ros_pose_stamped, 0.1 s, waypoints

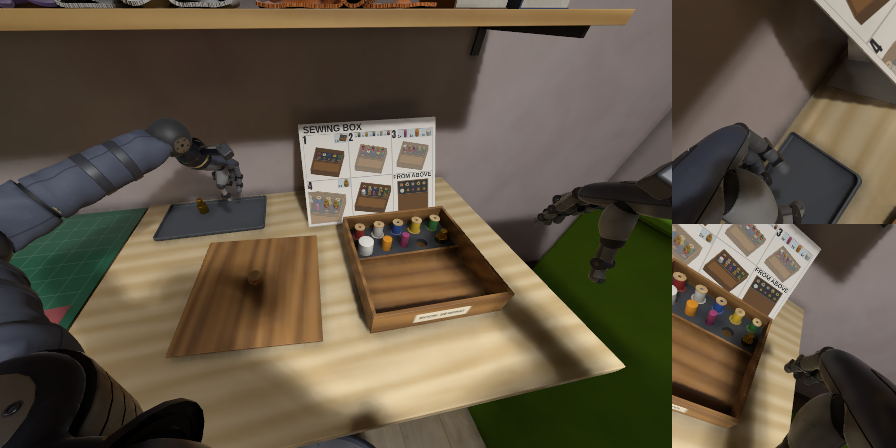R 494 -225 1036, 0 0 -100, 94 34 0, 96, tips 15 -12 123, 21 106 124, 4 106 125, -13 107 122, -28 104 102. L 555 488 926, -1 0 -100, -99 -11 1, 19, tips 15 -23 125, 16 -70 125, 6 -44 74, -10 -40 66, -21 -40 59. Base. Head 20 42. Camera 129 29 1309, 70 25 -67, 34 -94 0
right_pose: {position: {x: 0.4943, y: -0.2251, z: 1.0363}, orientation: {x: -0.573, y: -0.819, z: 0.002, w: 0.000}}
right_gripper: {position: 0.0960}
right_thumb: {thumb_x: 0.0149, thumb_y: -0.0120, thumb_z: 0.1231}
right_index: {index_x: 0.0211, index_y: 0.1056, index_z: 0.1242}
right_middle: {middle_x: 0.0039, middle_y: 0.1063, middle_z: 0.1253}
right_ring: {ring_x: -0.0125, ring_y: 0.1067, ring_z: 0.1216}
right_little: {little_x: -0.0282, little_y: 0.1044, little_z: 0.1022}
left_pose: {position: {x: 0.5551, y: 0.4880, z: 0.9259}, orientation: {x: 0.746, y: -0.666, z: -0.004, w: 0.005}}
left_gripper: {position: 0.0186}
left_thumb: {thumb_x: 0.0151, thumb_y: -0.0233, thumb_z: 0.1246}
left_index: {index_x: 0.0155, index_y: -0.0704, index_z: 0.1254}
left_middle: {middle_x: 0.0062, middle_y: -0.0435, middle_z: 0.0744}
left_ring: {ring_x: -0.0096, ring_y: -0.0404, ring_z: 0.0658}
left_little: {little_x: -0.0210, little_y: -0.0396, little_z: 0.0592}
base: {forward: 0.0000, left: 0.0000, turn_left: 0.000}
head: {pan: 0.348, tilt: 0.731}

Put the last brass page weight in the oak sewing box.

right_pose: {position: {x: 0.4944, y: -0.2253, z: 1.0365}, orientation: {x: -0.579, y: -0.815, z: 0.001, w: 0.000}}
left_pose: {position: {x: 0.5606, y: 0.5857, z: 0.9230}, orientation: {x: 0.751, y: -0.661, z: -0.006, w: 0.002}}
left_gripper: {position: 0.0185}
left_thumb: {thumb_x: 0.0147, thumb_y: -0.0248, thumb_z: 0.1246}
left_index: {index_x: 0.0152, index_y: -0.0687, index_z: 0.1253}
left_middle: {middle_x: 0.0061, middle_y: -0.0436, middle_z: 0.0740}
left_little: {little_x: -0.0208, little_y: -0.0395, little_z: 0.0592}
base: {forward: 0.0001, left: 0.0000, turn_left: -0.001}
head: {pan: 0.344, tilt: 0.747}
